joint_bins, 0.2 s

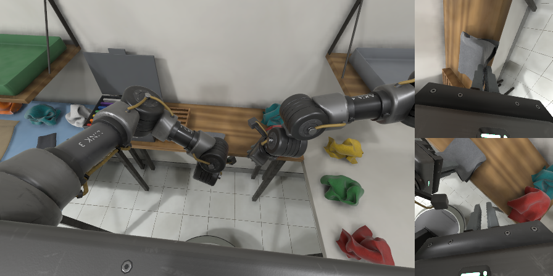R joints 87 26 -108 124 -65 -39 125, 478 -121 125, 42 20 -89, 79 -56 25, 13. L joints 72 -4 -123 94 -73 -67 107, 519 33 16, 74 0 -67, -67 0 -74, 7. Torso joints 794. Base. Head 6 54. Camera 123 7 680, 58 6 -81, 10 -99 0

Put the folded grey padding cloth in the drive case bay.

128 128 128 128 128 128 128 31 126 128 128 128 126 127 129 14 128 128 128 128 128 128
